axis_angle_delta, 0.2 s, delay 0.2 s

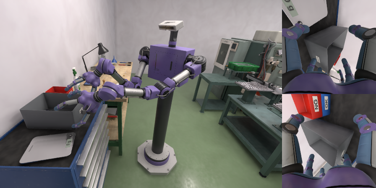R 728 -303 153, 55 -40 -73, 14 91 -39, 195, tips 0 -108 178, 108 0 179, 0 107 179, -107 0 179. L 873 -130 150, 50 -69 -53, 81 14 58, 164, tips 0 92 178, 92 0 179, 0 -92 179, -92 0 179. Camera 1136 573 610, -70 -55 -46, -64 77 5

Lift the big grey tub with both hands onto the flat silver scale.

right position: 0.6 -0.5 -2.3; thumb: 0.0 0.0 0.0; index: 0.0 0.0 0.0; middle: 0.0 0.0 0.0; ring: 0.0 0.0 0.0
left position: 0.9 -1.1 -2.1; rotation: 0.05 -0.21 0.98 0.1; gripper: 16.4; thumb: 0.0 0.0 0.0; index: 0.0 0.0 0.0; middle: 0.0 0.0 0.0; ring: 0.0 0.0 0.0
